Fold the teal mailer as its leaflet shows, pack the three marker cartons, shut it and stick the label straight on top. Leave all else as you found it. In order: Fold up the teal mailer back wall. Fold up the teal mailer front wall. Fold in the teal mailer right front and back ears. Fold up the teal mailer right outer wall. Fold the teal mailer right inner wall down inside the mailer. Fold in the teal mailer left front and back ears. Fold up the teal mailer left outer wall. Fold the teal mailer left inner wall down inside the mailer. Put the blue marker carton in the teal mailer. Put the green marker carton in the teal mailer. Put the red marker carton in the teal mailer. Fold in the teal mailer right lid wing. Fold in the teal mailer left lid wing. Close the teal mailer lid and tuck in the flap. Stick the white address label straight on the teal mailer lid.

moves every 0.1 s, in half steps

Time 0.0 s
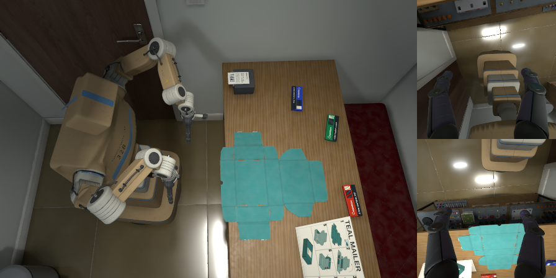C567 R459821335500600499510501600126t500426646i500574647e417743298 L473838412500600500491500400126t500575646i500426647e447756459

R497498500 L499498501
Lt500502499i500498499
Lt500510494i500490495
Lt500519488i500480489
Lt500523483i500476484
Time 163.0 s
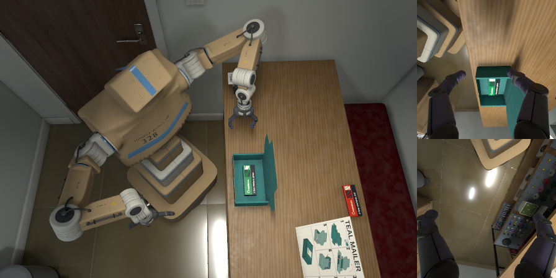C567 R436836299500600500595500530126t500406633i500592634e387747285 L535833409501598479600500504078t500548646i500453647e544751475

Lt500498500
Lt500496500
Lt500495500i500509500
L497498500t500498500i500499500
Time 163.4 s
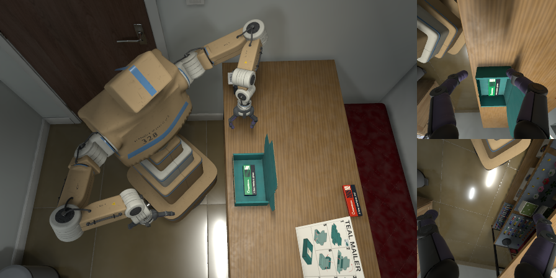C567 R436836299500600500595500530126t500406633i500592634e387747285 L535833409501598479600500504071t500545646i500458647e544750474

Li500498500
hold
hold
hold
L497496500
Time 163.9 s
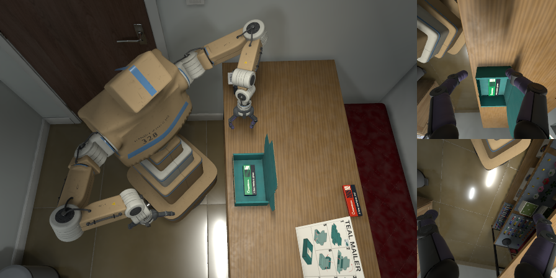C567 R436836299500600500595500530126t500406633i500592634e387747285 L535833409501598479600500504072t500545646i500456647e544750474

R499492501 L497492500
R499484501e501504493 L497482500e507504496
R499472501e501500490 L499472501e511500497
R497462500e501490490 L499464501e508490497
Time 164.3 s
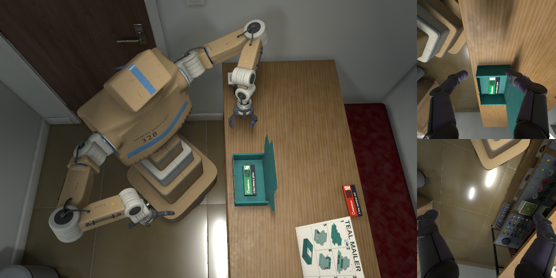C567 R436834299500600501595500530126t500406633i500592634e387747284 L535831408501598479600500504072t500545646i500456647e545750474

R497454500e501480493 L499454501e506480497
R499446501e501474496 L497446500e506474497
R499444501e503470497 L497444500e504470496
R497452503e503470497 L497452503e504470496
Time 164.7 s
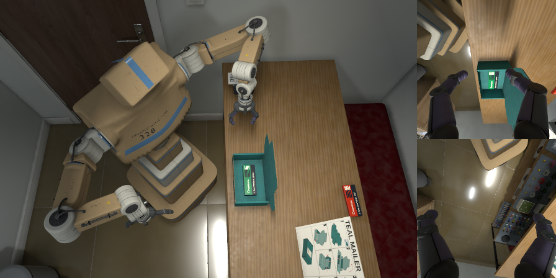C567 R436822299500600501595500530126t500406633i500592634e386742283 L535820408501598479600500504072t500545646i500456647e546745474

R499452501e504466499 L499452501e504468496
R499456501e504466499 L499456501e503468494
R497456500e503462500 L499456501e503468494
R497458500e503462500 L497458500e503468494
